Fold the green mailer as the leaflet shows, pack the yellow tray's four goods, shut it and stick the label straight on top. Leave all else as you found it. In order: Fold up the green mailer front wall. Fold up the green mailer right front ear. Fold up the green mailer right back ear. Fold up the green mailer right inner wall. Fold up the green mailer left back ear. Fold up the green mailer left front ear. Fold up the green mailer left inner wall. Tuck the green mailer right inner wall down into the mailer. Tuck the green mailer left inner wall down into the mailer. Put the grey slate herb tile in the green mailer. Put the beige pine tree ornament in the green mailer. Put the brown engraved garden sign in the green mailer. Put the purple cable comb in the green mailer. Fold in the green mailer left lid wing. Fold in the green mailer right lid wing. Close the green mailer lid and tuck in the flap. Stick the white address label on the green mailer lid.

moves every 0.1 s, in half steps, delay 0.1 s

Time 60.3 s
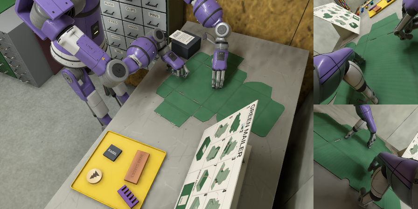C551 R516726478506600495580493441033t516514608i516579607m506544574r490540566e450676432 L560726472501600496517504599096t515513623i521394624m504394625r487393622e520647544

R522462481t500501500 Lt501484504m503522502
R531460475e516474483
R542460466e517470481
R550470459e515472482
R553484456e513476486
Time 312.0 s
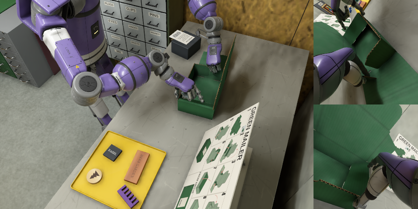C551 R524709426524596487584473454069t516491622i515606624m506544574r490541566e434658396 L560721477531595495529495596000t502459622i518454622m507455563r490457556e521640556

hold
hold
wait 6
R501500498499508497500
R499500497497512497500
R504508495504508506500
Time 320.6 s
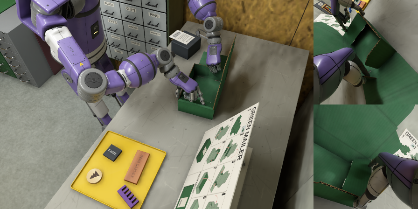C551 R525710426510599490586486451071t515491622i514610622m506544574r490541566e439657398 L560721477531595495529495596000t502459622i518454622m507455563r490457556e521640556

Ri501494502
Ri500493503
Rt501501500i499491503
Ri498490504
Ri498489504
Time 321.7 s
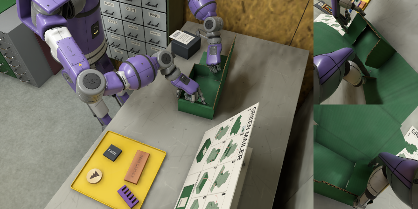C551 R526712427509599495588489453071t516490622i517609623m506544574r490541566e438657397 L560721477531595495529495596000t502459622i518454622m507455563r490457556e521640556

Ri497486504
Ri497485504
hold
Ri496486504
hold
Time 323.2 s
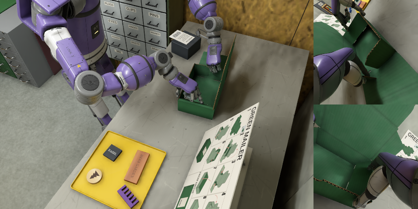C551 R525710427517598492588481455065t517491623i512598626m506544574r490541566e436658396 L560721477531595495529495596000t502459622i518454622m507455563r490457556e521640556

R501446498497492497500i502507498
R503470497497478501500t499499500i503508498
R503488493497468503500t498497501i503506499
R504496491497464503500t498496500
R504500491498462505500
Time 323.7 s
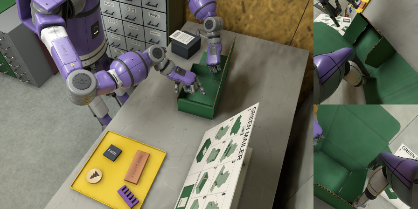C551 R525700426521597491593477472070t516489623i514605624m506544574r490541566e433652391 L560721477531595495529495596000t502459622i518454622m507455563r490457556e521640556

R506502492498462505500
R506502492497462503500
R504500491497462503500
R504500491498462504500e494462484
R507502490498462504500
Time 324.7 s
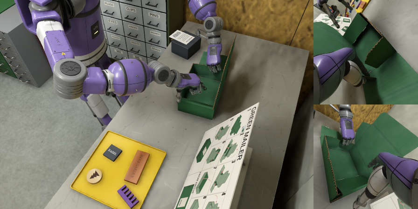C551 R526699423519598499590483539072t515488623i515606623m506544574r490541566e430635385 L560721477531595495529495596000t502459622i518454622m507455563r490457556e521640556

R507500490497464503500
R506502492496464505500
R506502492496462505500
R506502492497460503500
R506502492497462503500e523518517
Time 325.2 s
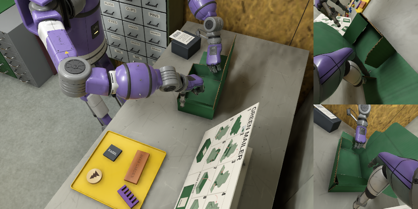C551 R527698420517599501572487568072t515488623i515606623m506544574r490541566e434635386 L560721477531595495529495596000t502459622i518454622m507455563r490457556e521640556

R505502494499470502500e522508514
Re512504508
R503504497499496502500
hold
hold
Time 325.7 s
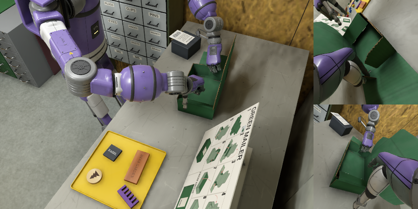C551 R527698419515599503560488579072t515488623i515606623m506544574r490541566e437637389 L560721477531595495529495596000t502459622i518454622m507455563r490457556e521640556

R504504500500500500500t501501500
Rt518510503i502508497m500500508r500499502
Rt549540496i505518491m499513535r500498518
Rt558570478i509530480m497559550r497527548
Rt534588459i509528478m499602521r493580544
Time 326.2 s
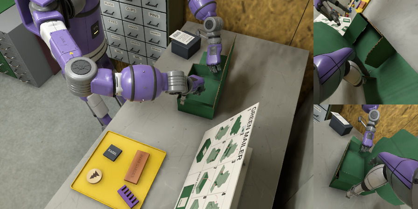C551 R527698420515599503560488579057t552511624i518618618m505549600r490538579e437637389 L560721477531595495529495596000t502459622i518454622m507455563r490457556e521640556

Rt492579456i507519484m500588493r493598513
Rr496573482
Rt482518490
Rt493504499i499491507m500498502r500507493
Rt501498501i498468514m500478511r501490507
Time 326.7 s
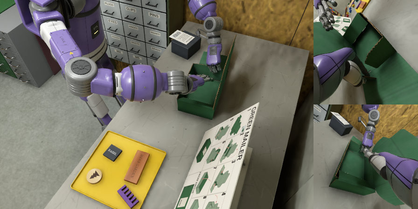C551 R527698420515599503560488579027t558602575i527641600m504648607r483642600e437637389 L560721477531595495529495596000t502459622i518454622m507455563r490457556e521640556

Rt504496503i497450507m500454511r503465515
Rt506494504i498456497m500450502r504447508
Rt505496502i499476493m500464494r503455498
Rr501473491
Rt501499501i500496497m500493496
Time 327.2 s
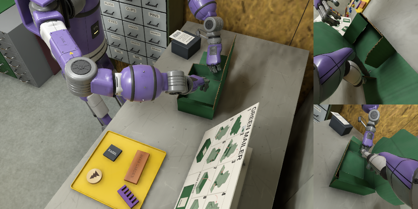C551 R527698420515599503560488579000t564597579i523584607m505589614r487585610e437637389 L560721477531595495529495596000t502459622i518454622m507455563r490457556e521640556

hold
R504508500501502503500
R506530507505508513500
R509552513510514522500
R510562516512516527500
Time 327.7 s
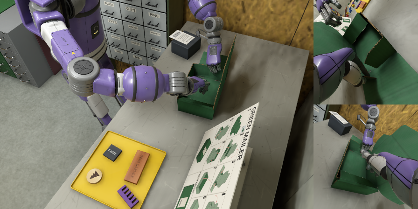C551 R528702421509599505564490577000t564596580i523581605m505584612r487578606e439638390 L560721477531595495529495596000t502459622i518454622m507455563r490457556e521640556

R511558514509514524500
R508554510505510513500
R505548504502504505500
R503544499
R503540499
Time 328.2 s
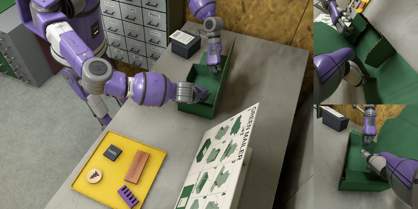C551 R528715424496599511571495570000t564596580i523581605m505584612r487578606e446646398 L560721477531595495529495596000t502459622i518454622m507455563r490457556e521640556

R502538496
R501536494e505512509
R502532492
R502528492
R502524496
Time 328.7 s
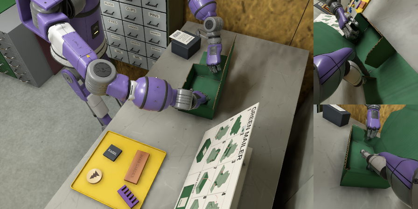C551 R528724423497599511571495571000t564596580i523581605m505584612r487579606e447650401 L560721477531595495529495596000t502459622i518454622m507455563r490457556e521640556

R503520499
R503514499r500498500
Rt501499500
hold
hold
R502512496
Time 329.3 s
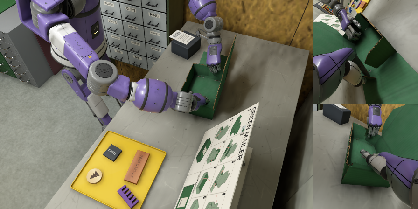C551 R528726423497599511571495571000t565596580i523581605m505584612r487579606e448652403 L560721477531595495529495596000t502459622i518454622m507455563r490457556e521640556

R502516496
R500520496t499500500
R500524496t499500500
hold
R498522495
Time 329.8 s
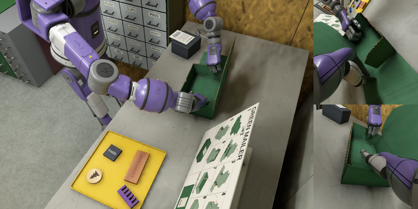C551 R529727423497599511571495570000t564596579i523581605m505584612r487578606e448653404 L560721477531595495529495596000t502459622i518454622m507455563r490457556e521640556

hold
Rt500500501
hold
Rr500499501
Rt499500501
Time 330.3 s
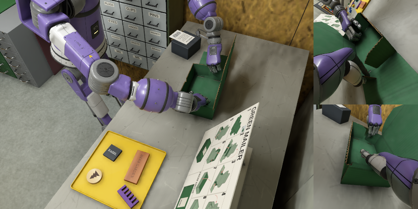C551 R529727423497599510571495570000t565596579i523581605m505584612r487578606e449653404 L560721477531595495529495596000t502459622i518454622m507455563r490457556e521640556

hold
Rt498500501 L500526504
Rr500500499 L501522503
L501516503
L501510503
L501506503
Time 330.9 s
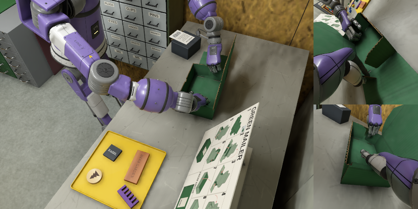C551 R529727423497599510571495570000t564596580i523581605m505584612r487578606e448653404 L560721477531595495529495596000t502459622i518454622m507455563r490457556e521640556

R496520494t499500501
L502506501
hold
hold
hold
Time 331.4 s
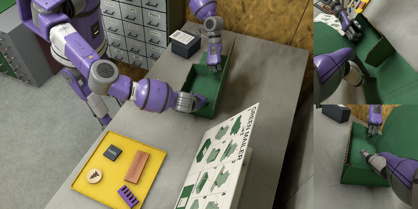C551 R529727423497599510571495570000t565595580i523581605m505584612r487578606e448653403 L560721477530595496529495595000t502458622i518453623m507455563r490457556e521639556

Ri500497499m500497498r500497499
Rr500496498
Ri500494496m500494495r500494495
Rt499500500i499495496m500494496r500494496
Ri499495497m500495497
Ri500496498m500495498r500496498
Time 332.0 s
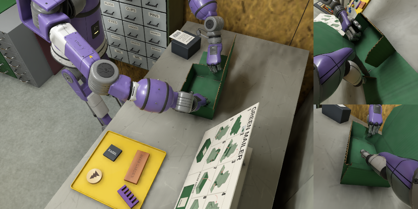C551 R529727423497599510571495570000t564595580i523575601m505578607r487573602e448653403 L560721477530595496529495595000t502458622i518453623m507455563r490457556e521639556

hold
Ri500499500m500499500r500498499
Ri500499500m500499500r501496499
hold
Ri500497498m500497498r500497498
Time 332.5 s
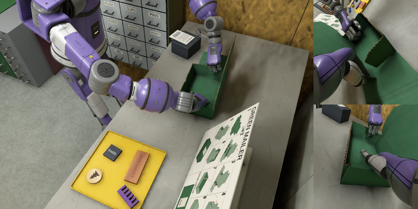C551 R529727424496599510571496570000t564595579i523571600m505574605r487570600e449653404 L560721477530595496529495595000t502458622i518453623m507455563r490457556e521639556

Rm500497498r500497498
Ri500497498m500497498r500497498
Ri500497498m500497498r500497498
Ri500497498m500497498r500497498
Ri500497498m500497498r500497498
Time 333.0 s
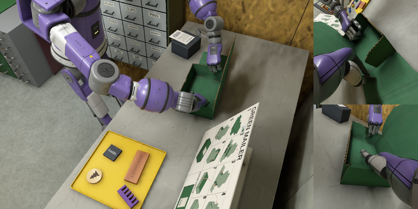C551 R529727424496599510571496570000t564595579i523567597m505569602r487567599e449653404 L560721477530595496529495595000t502458622i518453623m507455563r490457556e521639556

Ri500497498m500497497r500497498
Ri500498498m500497497
Rm500499499
Rm500499499
Rr500498499
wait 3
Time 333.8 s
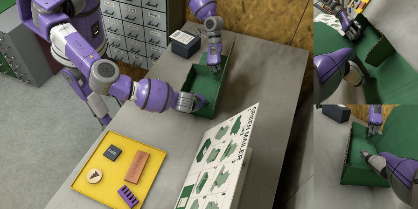C551 R529727424496599510571496571000t564595579i523563594m505564598r487566598e449653404 L560721477530595496529495595000t502458622i518453623m507455563r490457556e521639556

Ri500498498m500498498r500497498
hold
Ri500498498m500498498
Ri500498498m500498497r501497497
Ri500498497m500497497r501496497
Ri500498497m500497497
Ri500498497m500497497r500496497
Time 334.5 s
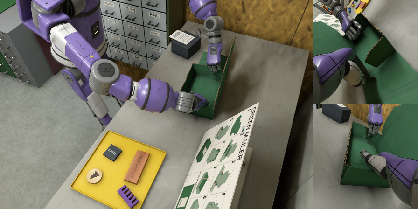C551 R529727424496599510571496571000t564595579i523560590m505561594r488565597e449653404 L560721477530595496529495595000t502458622i518453623m507455563r490457556e521639556

Ri500498497m500498497
Ri500498497m500498497r500496497
Ri500498497m500498497r500496497
Rr500498498
Ri499499498m501498498 Lt516466483i506527481
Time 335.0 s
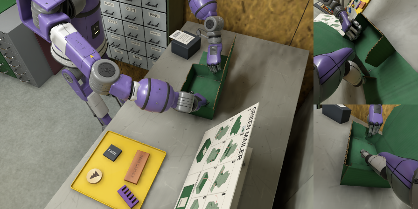C551 R529728424496599510570496571000t564595579i523556585m504559590r488564596e449653404 L560721477530595496529495595000t502458622i518453623m507455563r490457556e521639556

Rm501499498r500498499
Ri500499498r500498499
Ri500499498m500499498
hold
Ri500499499
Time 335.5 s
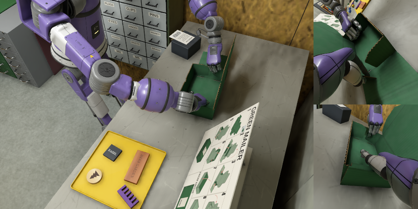C551 R529728424496599510571496571000t564595579i522554581m505558588r488563595e449653404 L560721477530595496529495595000t503458622i518453623m507455563r490457556e521639556

Ri500499498m500499498r500497497
hold
Ri500499498m500499498
Rm500499498
Ri500499498m500498497r500496497
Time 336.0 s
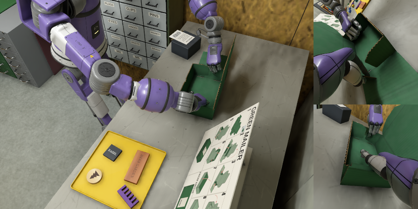C551 R529728424496599510571496571000t564595579i522552578m505557586r488563595e449653404 L560721477530595496529495595000t503458622i518453623m507455563r490457556e521639556

hold
Ri500499498m500498497r500496496
Ri500499498m500499497
Ri500499498m500499497r500496496
Ri500500498m500499497
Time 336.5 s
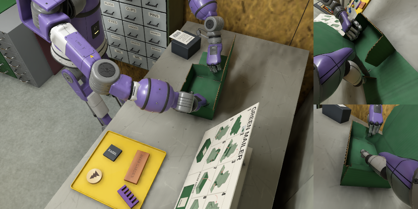C551 R529728424496599510571496571000t564595579i522550575m505556582r487561592e449653404 L560721477530595496530495595000t503458622i518453623m507455563r490457556e521639556

Ri500499497m500499497r500498498
Rm500499497
Ri500500497m500499497
Ri500500498
Ri500500498m500499498
Ri500500498m500499498
hold
R495516491i500500498m500499498
R495520491
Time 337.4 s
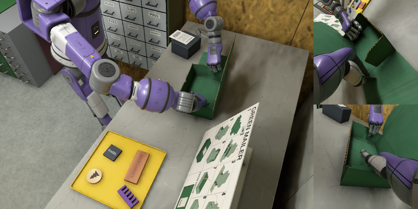C551 R529728424496599510571496571000t564595579i522550569m505555576r487560592e449653404 L560721477530595496530495595000t503458622i518453623m507455563r490457556e521639556

R495524491
R495528491i501500499m500500498
R493532490
R493534490t500500501i500500499
R493538490i500500499m500500499
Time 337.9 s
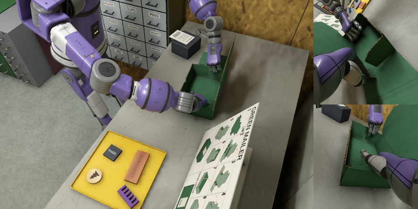C551 R529728424496599510571496570000t565595579i523550567m505554573r487560591e449653405 L560721477530595496530495595000t503458621i518453623m507455563r490457556e521639556

R493542492
R492542490i500500499m500500499
R490542489
Rm500500499r500499499
Ri500500499
